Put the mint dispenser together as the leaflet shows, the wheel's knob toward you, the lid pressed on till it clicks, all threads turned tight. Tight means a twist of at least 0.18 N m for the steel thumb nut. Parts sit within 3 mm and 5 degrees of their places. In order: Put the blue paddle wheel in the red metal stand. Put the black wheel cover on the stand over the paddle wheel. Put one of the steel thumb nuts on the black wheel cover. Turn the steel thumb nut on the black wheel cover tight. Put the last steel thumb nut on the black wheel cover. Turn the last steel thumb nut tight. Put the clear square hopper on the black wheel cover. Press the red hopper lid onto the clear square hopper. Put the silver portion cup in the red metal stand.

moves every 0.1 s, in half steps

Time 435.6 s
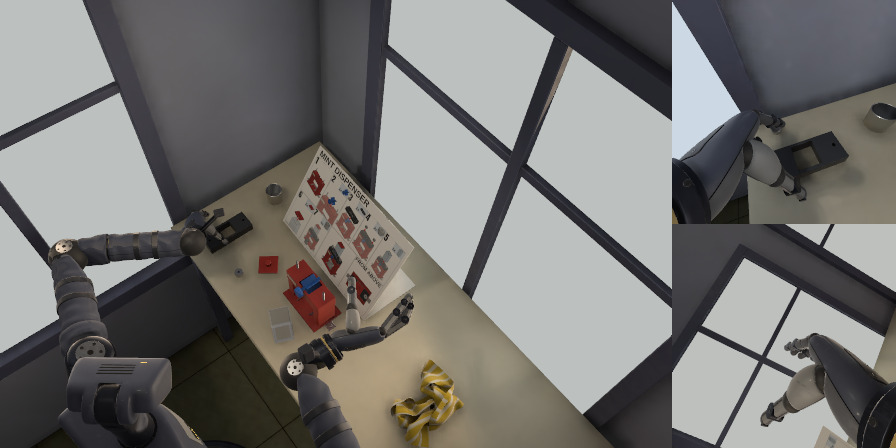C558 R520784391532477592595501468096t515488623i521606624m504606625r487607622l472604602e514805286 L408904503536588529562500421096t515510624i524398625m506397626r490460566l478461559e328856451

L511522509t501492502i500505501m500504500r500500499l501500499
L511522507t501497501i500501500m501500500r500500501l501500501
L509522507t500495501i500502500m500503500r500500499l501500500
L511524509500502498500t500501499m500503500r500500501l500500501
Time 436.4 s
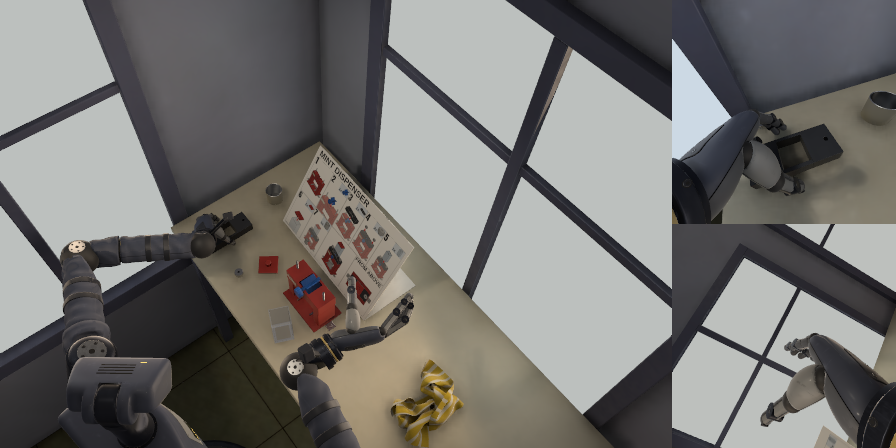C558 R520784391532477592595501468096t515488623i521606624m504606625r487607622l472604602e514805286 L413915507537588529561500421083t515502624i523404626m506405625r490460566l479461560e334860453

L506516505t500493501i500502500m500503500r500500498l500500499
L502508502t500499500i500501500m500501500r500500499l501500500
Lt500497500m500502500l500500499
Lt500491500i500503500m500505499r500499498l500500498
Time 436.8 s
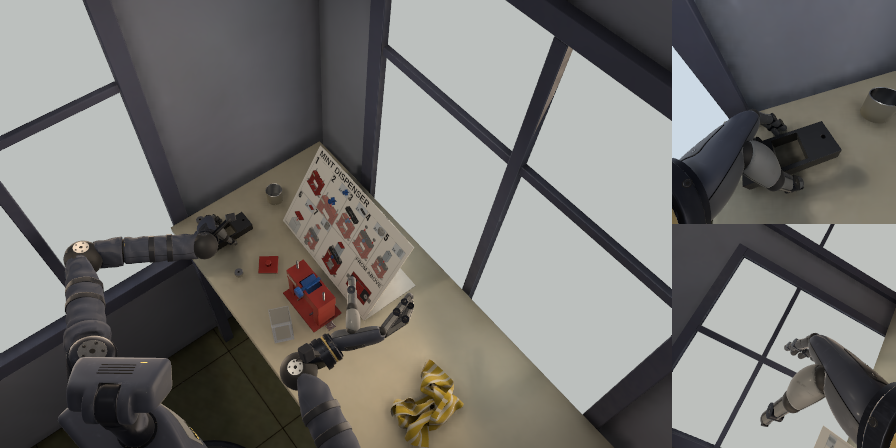C558 R520784391532477592595501468096t515488623i521606624m504606625r487607622l472604602e514805286 L414917508537588529561500421078t515499625i523405626m506406625r490460565l479461559e335861453

Lt499500500i500499500m500501500r500500501l500500501
Lt500496499i500505499m500507500r500500501l500500501
Lt500492499i500509499m500512500
Li500510500m500512500
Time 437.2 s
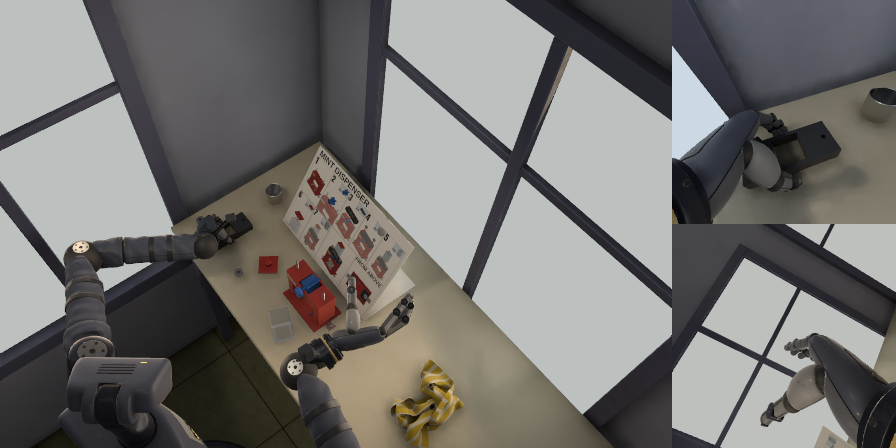C558 R520784391532477592595501468096t515488623i521606624m504606625r487607622l472604602e514805286 L414917508537588529561500421064t515492624i523411625m506415625r490460566l478461560e335861453

Lt500490500i500512500m500510500
Lt500496500i500502500m500502500
Lt501485499i500504500m500507499r500500498l501500498
Lt501474496i499508499m500511497r500500497
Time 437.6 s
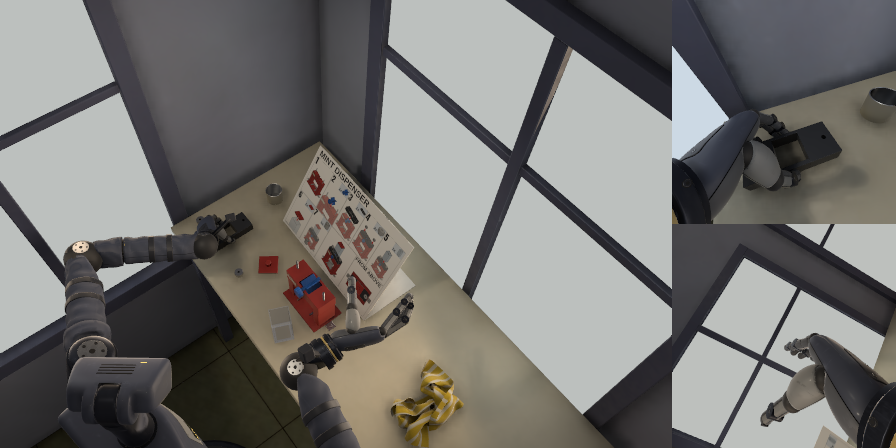C558 R520784391532477592595501468096t515488623i521606624m504606625r487607622l472604602e514805286 L414917508537588529561500421056t515489624i523418625m506418626r490460566l478461559e335861453

Lt502471494i499512499m500514496l501499497
L500488500t502470493i499514498m499517495r500500497
L500466500r500500497l501500498
L501438492500504502500i499515498r500500497l500500498
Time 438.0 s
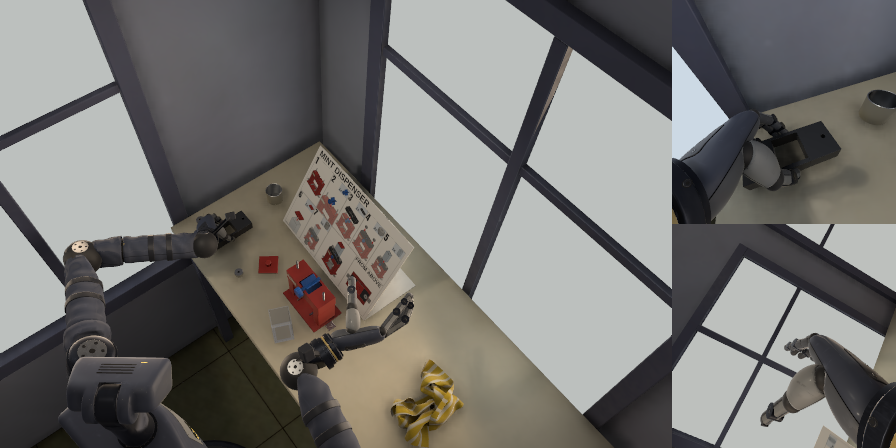C558 R520784391532477592595501468096t515488623i521606624m504606625r487607622l472604602e514805286 L414916508537588529561500421053t516486624i523418625m506418625r490460562l479460556e335860453

L504414478500510504500i499514498m500517496r500500497l500500498e484468499
L507408461499520506500e480464498
L511416445499528508500r500499497l500499498e480468496
L517430436499534510500
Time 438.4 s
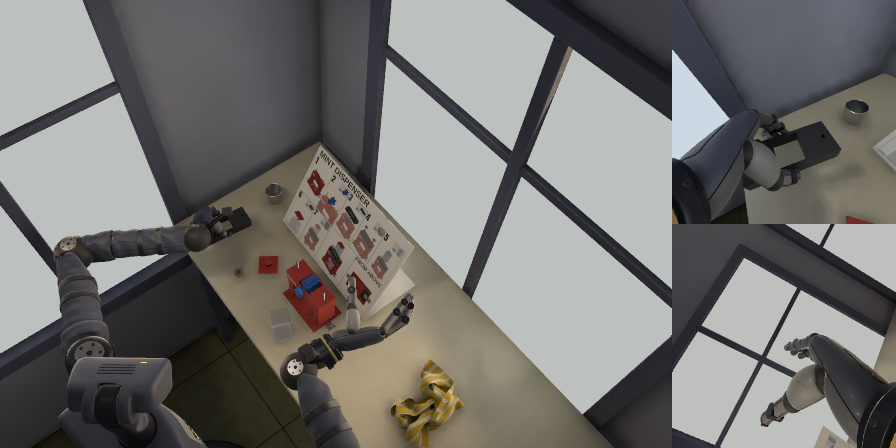C558 R520784391532477592595501468096t515488623i521606624m504606625r487607622l472604602e514805286 L415896500537590523550502413053t516487624i523418625m506419625r490460559l479460554e331854453

L523442434497536510500
L527452434497536508500r500499499l500499498
L537458437497536506500
L543464438497536506500
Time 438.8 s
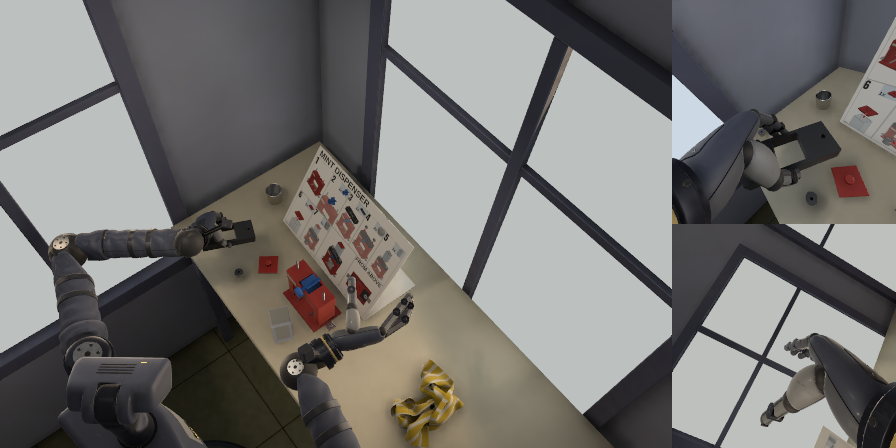C558 R520784391532477592595501468096t515488623i521606624m504606625r487607622l472604602e514805286 L421885485535593511524503403053t516487624i523419625m506419625r490458557l478459551e330850453

L549468438497536506500t501470493r499499499
L553470439496536504500e531486511
L557474439496538502500e535484511
L561476439498538500500
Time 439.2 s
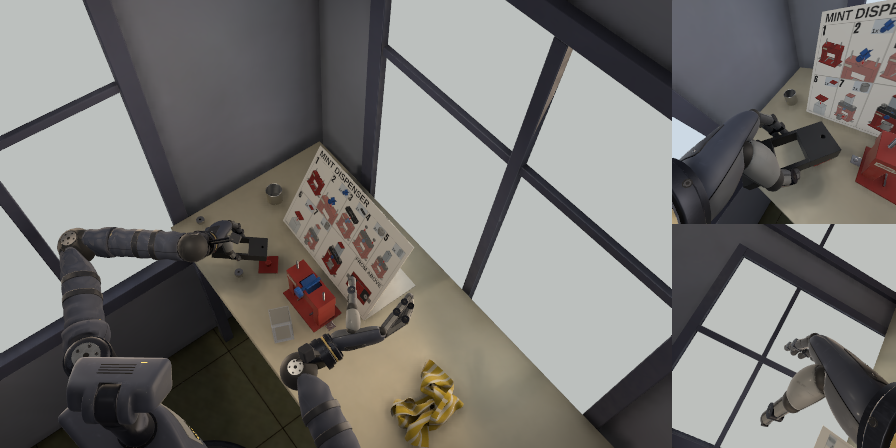C558 R520784391532477592595501468096t515488623i521606624m504606625r487607622l472604602e514805286 L433879471533594499497501400053t515487624i523419625m506419625r490458556l478458551e336848455

L563478441498536500500
L563480443496536498500
L566482446496536498500
L566480448496536496500
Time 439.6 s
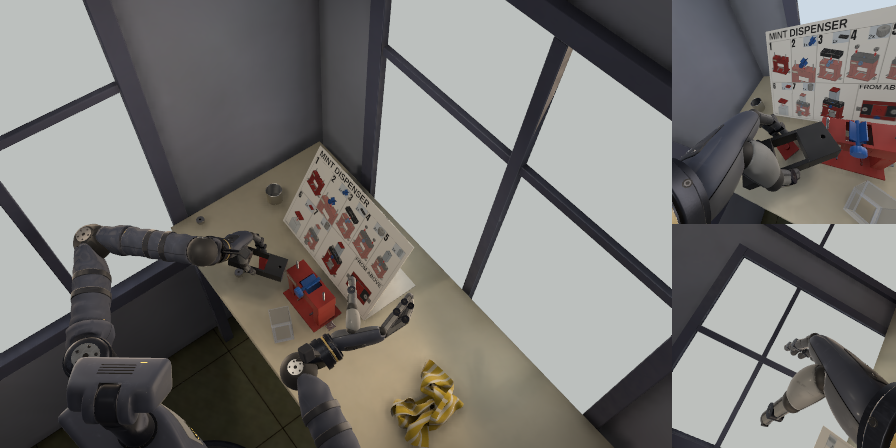C558 R520784391532477592595501468096t515488623i521606624m504606625r487607622l472604602e514805286 L447875458532594488469499405053t515487624i523419625m506419625r490458556l478458551e346847458

L568480452496536496500e549494508
L569480458496536494500e545494506
L570478468495536492500e547498504
L573478482495536492500e548500504
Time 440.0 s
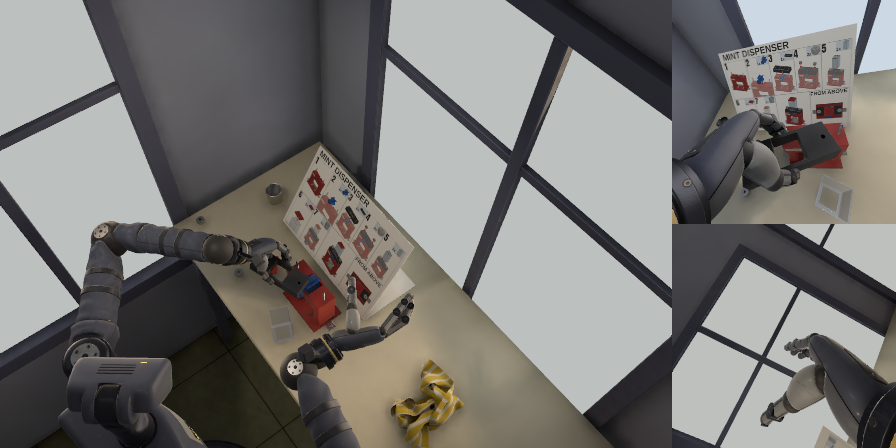C558 R520784391532477592595501468096t515488623i521606624m504606625r487607622l472604602e514805286 L462871449530592476444497417053t515487624i523419625m506419625r490458556l478458551e357846459

L576478500495536492500
L573488512495534490500
L562506519495530490500
L542522517497524490500
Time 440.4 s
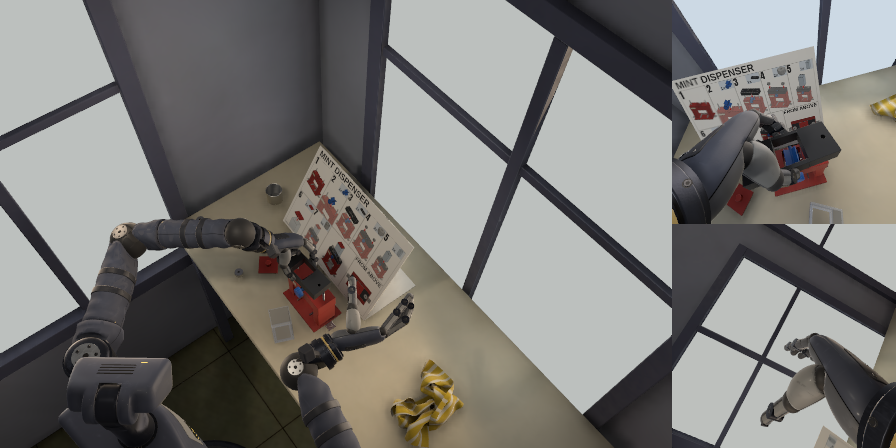C558 R520784391532477592595501468096t515488623i521606624m504606625r487607622l472604602e514805286 L478869450528590466425498434053t515487624i523419625m506419625r490458556l478458551e368848458

L519534510497516492500
L504530504498508496500
L498514502
hold
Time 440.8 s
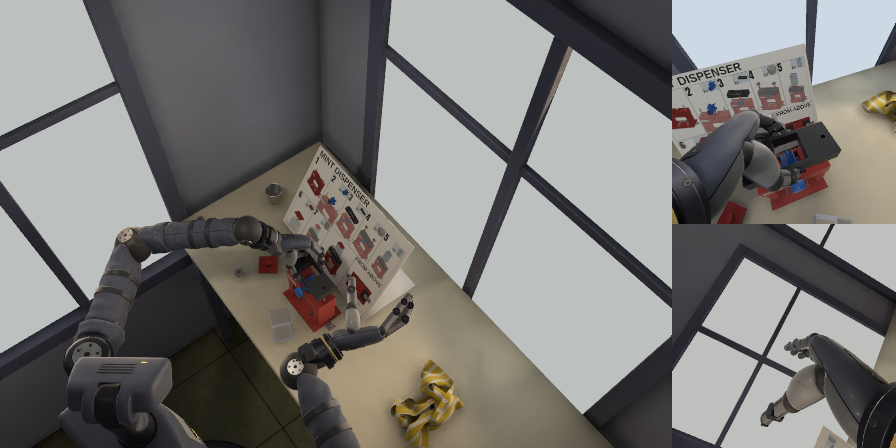C558 R520784391532477592595501468096t515488623i521606624m504606625r487607622l472604602e514805286 L481874451528588462420500441053t515487624i523419625m506419625r490458556l478458551e369853458

hold
hold
L498502500
L496506500498498498500
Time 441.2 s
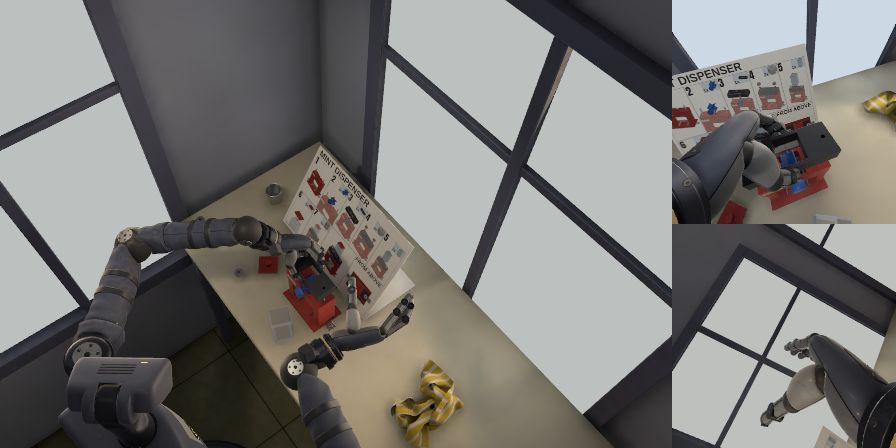C558 R520784391532477592595501468096t515488623i521606624m504606625r487607622l472604602e514805286 L481874451528588462420500440053t515487624i523419625m506419625r490458556l478458551e369853458

L496508500
L496510502498500498500
L498510500
L500510500
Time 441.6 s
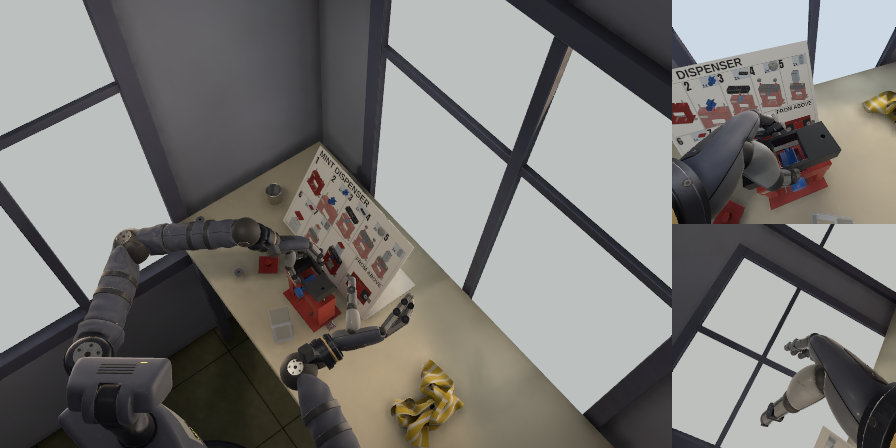C558 R520784391532477592595501468096t515488623i521606624m504606625r487607622l472604602e514805286 L480876451529587461420500440053t515487624i523419625m506419625r490458556l478458551e367854458

L500510498
L500510500
L500510500
L500510500
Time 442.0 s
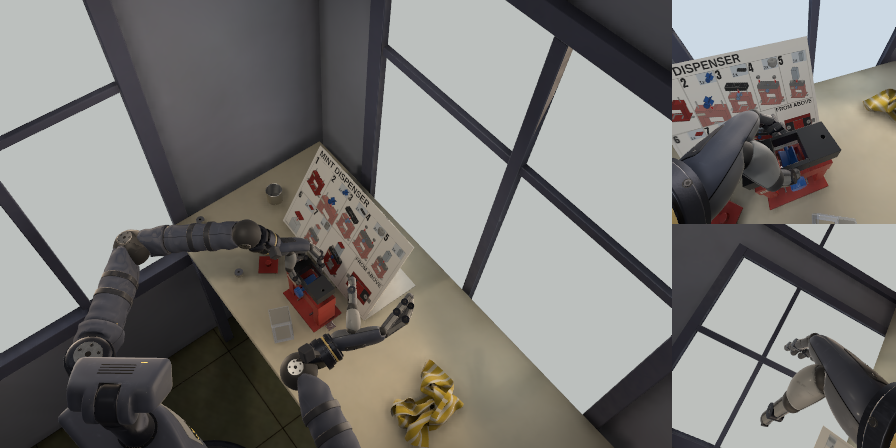C558 R520784391532477592595501468096t515488623i521606624m504606625r487607622l472604602e514805286 L480879451529587461420500440053t515487624i523419625m506419625r490458556l478458551e367856458

L500510500
L498510500
L498510500
L500510498
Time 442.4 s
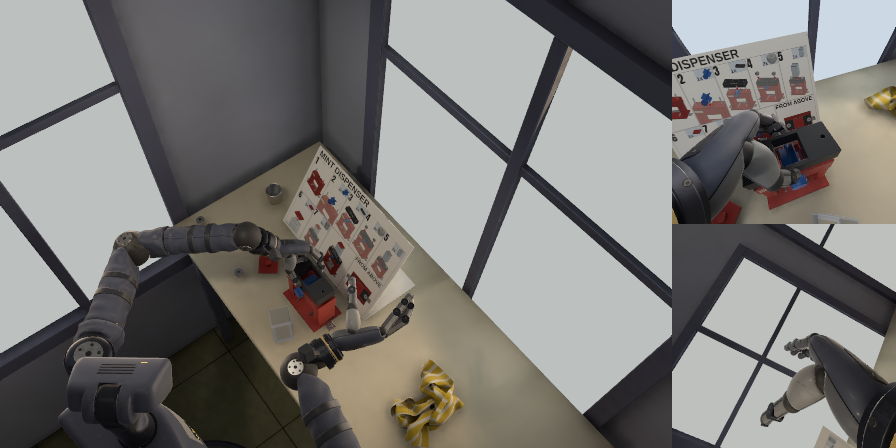C558 R520784391532477592595501468096t515488623i521606624m504606625r487607622l472604602e514805286 L480881451529587461420500440053t515487624i523419625m506419625r490458556l478458551e367857458

L500510498
L500508498
L500508500
L498510500
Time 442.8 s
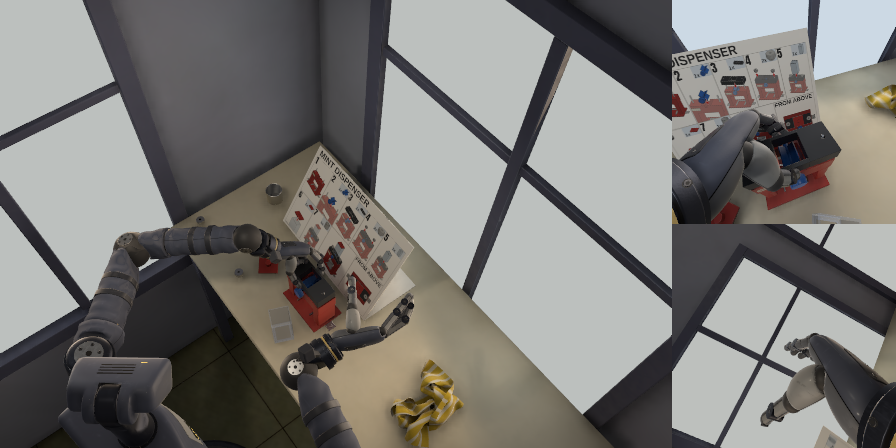C558 R520784391532477592595501468096t515488623i521606624m504606625r487607622l472604602e514805286 L480883451529587461420500440053t515487624i523419625m506419625r490458556l478458551e367858458

L498514500
L500500500500500500500
hold
hold
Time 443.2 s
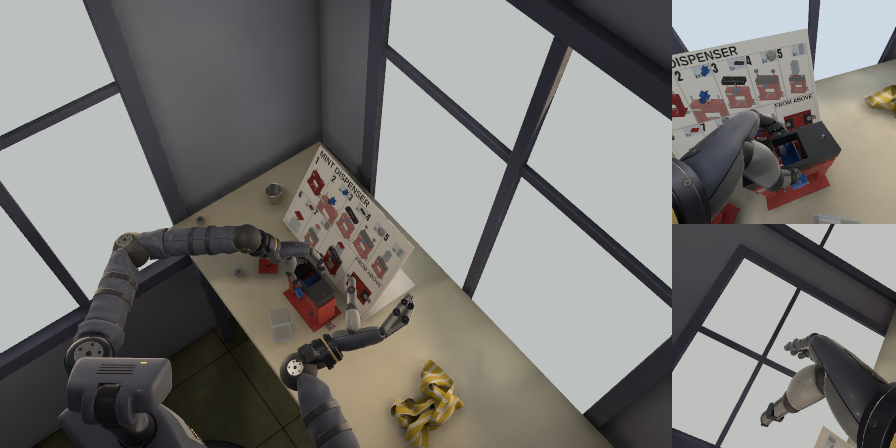C558 R520784391532477592595501468096t515488623i521606624m504606625r487607622l472604602e514805286 L480884451530587461420501440053t515487624i523419625m506419625r490458556l478458551e367858458

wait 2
L500500500t503470494r500499500
hold
L500504500500500502500
L500508500
L500512498
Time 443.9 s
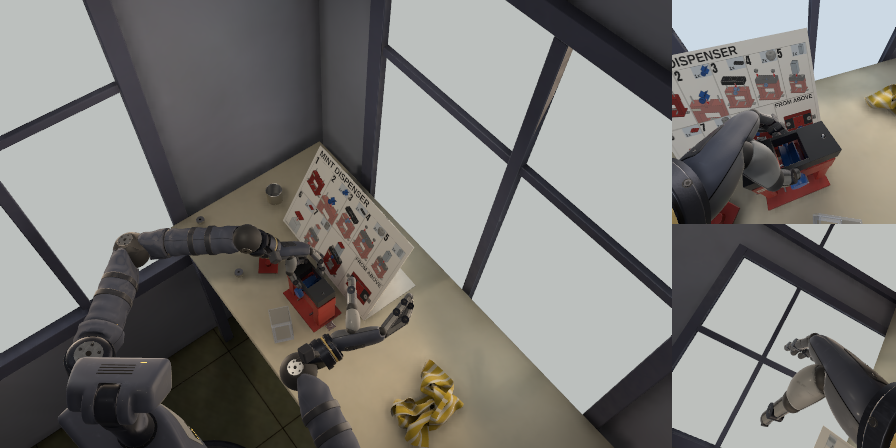C558 R520784391532477592595501468096t515488623i521606624m504606625r487607622l472604602e514805286 L480884451530587461420500440053t515487624i523419625m506419625r490457556l478458551e367858458

L498516500
L498518500
L500500500500500500500
L500500500498500502500
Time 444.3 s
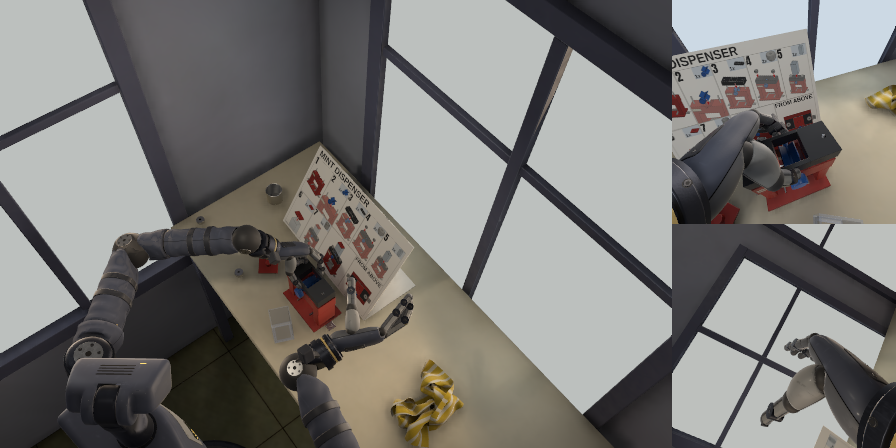C558 R520784391532477592595501468096t515488623i521606624m504606625r487607622l472604602e514805286 L480884451530587462420502440053t516487624i523419625m507419625r490457556l478458551e366858458

hold
hold
hold
hold
L500492498500500502500
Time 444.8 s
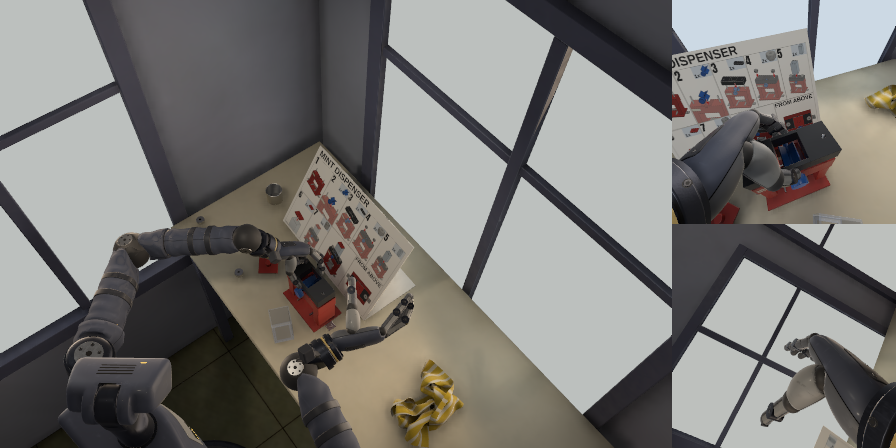C558 R520784391532477592595501468096t515488623i521606624m504606625r487607622l472604602e514805286 L480884451530587461420501440053t516487624i523419625m506419625r490457556l478458551e367858458

L500482498
L500476498
L498472500
L498474500
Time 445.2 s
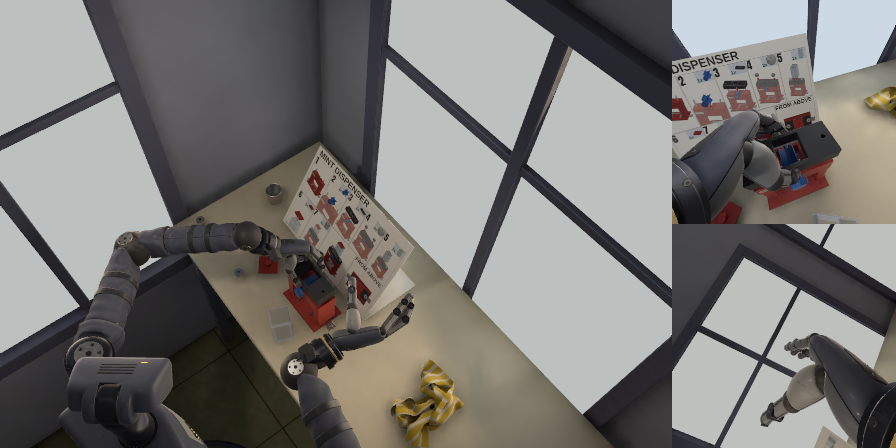C558 R520784391532477592595501468096t515488623i521606624m504606625r487607622l472604602e514805286 L480880451529587461420500440053t515487624i523419625m506419625r490457556l478458551e367857458

L498476500
L500476500
L500476498
L498484498
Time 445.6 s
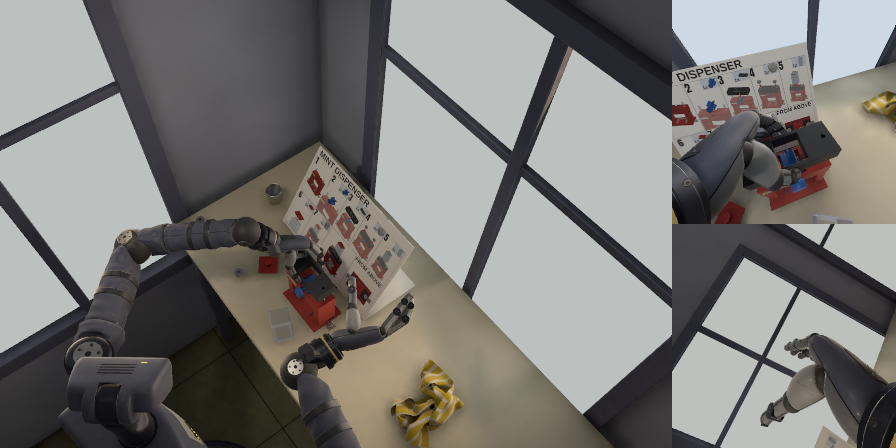C558 R520784391532477592595501468096t515488623i521606624m504606625r487607622l472604602e514805286 L480875451529587461420500440053t516487624i523419625m506419625r490457556l478458551e368855458

hold
hold
hold
L500502502498500500500
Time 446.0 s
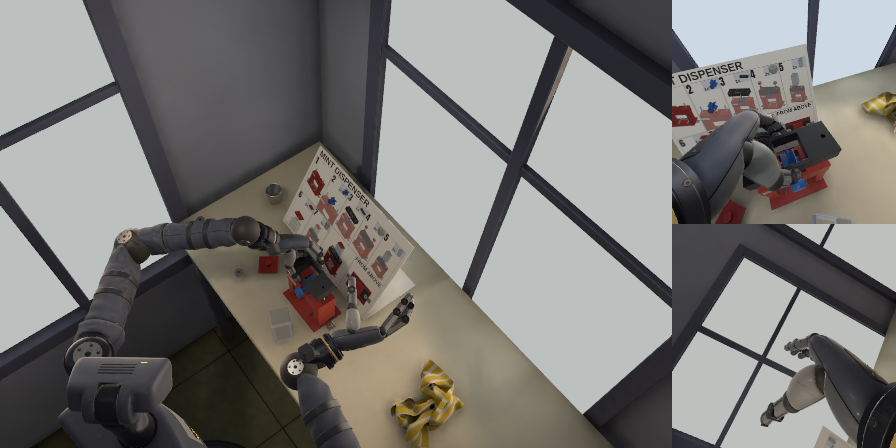C558 R520784391532477592595501468096t515488623i521606624m504606625r487607622l472604602e514805286 L480874451529587461420500440053t516487624i523419625m506419625r490457556l478458551e368854458

L500506502496502500500
L500508502
L500510502
L500510500
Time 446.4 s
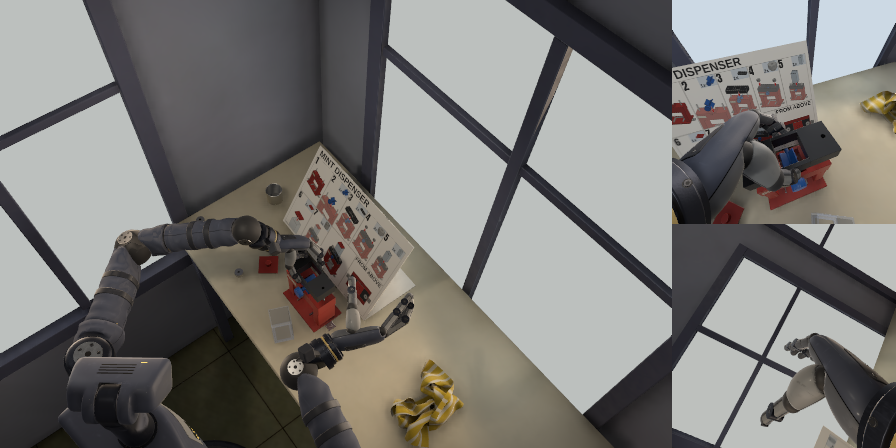C558 R520784391532477592595501468096t515488623i521606624m504606625r487607622l472604602e514805286 L480877452528587459419499441053t516487624i523419625m506419625r490457556l478458551e368855458

L498510500t501470493i500513499
L498510500
L500510500
L500510500
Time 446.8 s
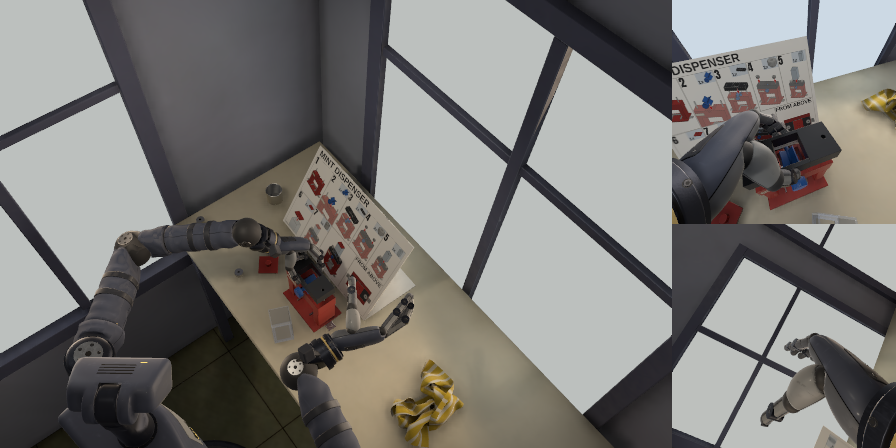C558 R520784391532477592595501468096t515488623i521606624m504606625r487607622l472604602e514805286 L480879452529587459419499441053t515487624i524419625m506419625r490457556l478458551e368857458

L500510498
L498510498
L498510500
L500510500
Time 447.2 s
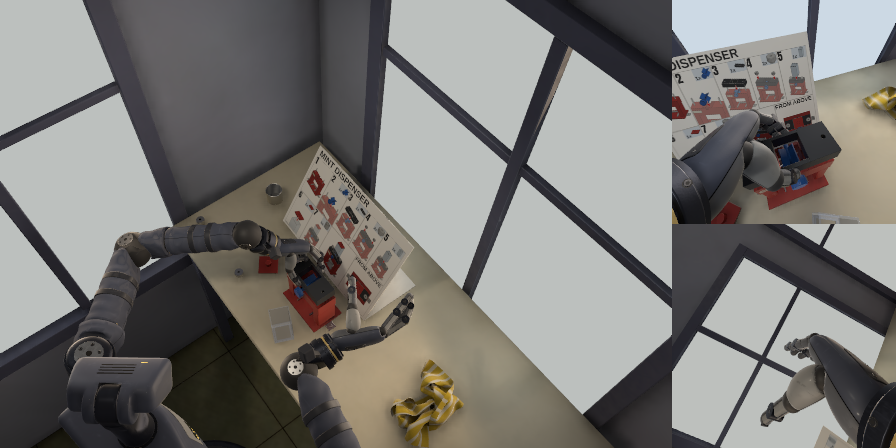C558 R520784391532477592595501468096t515488623i521606624m504606625r487607622l472604602e514805286 L480882452529587459419499441053t515487624i524418625m506419625r490457556l478458551e367858458

L500510500
L498510500
L498510500
L500510500
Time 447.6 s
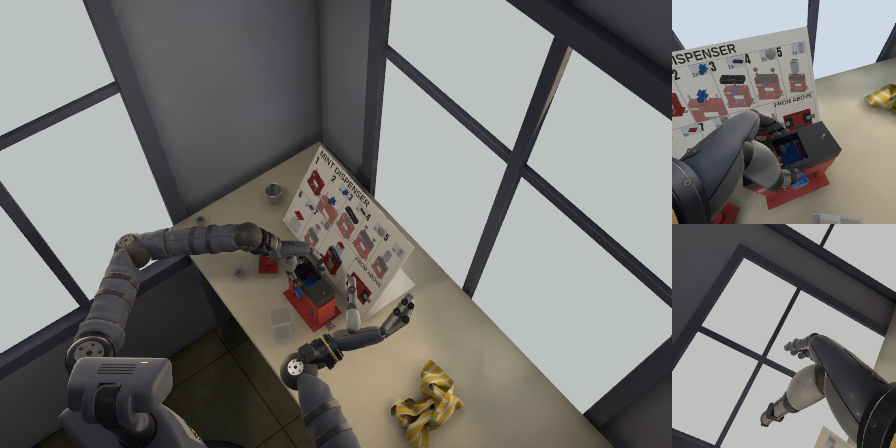C558 R520784391532477592595501468096t515488623i521606624m504606625r487607622l472604602e514805286 L480884452529587459419499441053t515487624i524418625m506419625r490457556l478458551e367859458

L500510500
L498510500
L498508498
L500498500
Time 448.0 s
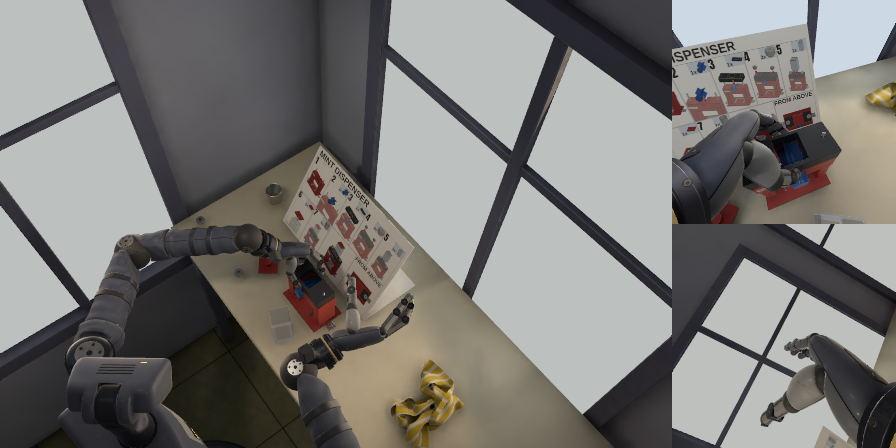C558 R520784391532477592595501468096t515488623i521606624m504606625r487607622l472604602e514805286 L480885452529587460419499441053t515487624i524419625m506419625r490457556l478458551e367860458

hold
hold
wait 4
L498502498
L498506498
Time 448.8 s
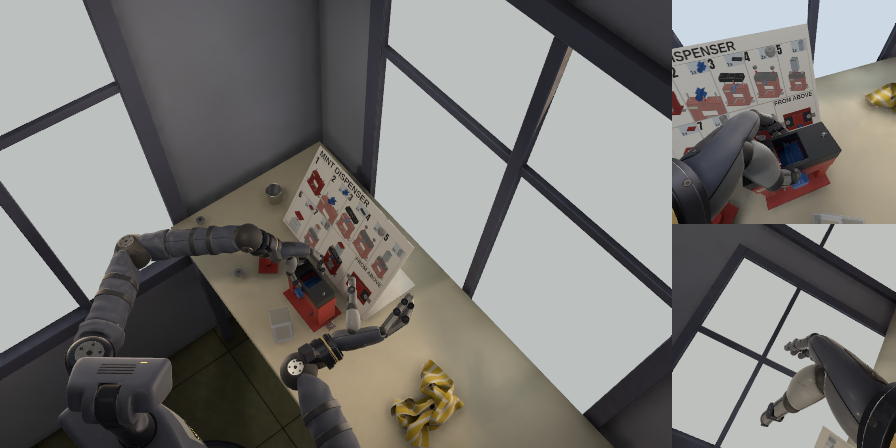C558 R520784391532477592595501468096t515488623i521606624m504606625r487607622l472604602e514805286 L480885452529587460419499441053t515487624i524419625m506419625r490457556l478458551e367860457

hold
L498506498
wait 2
L500498498t503470494
L500488498
L498478498
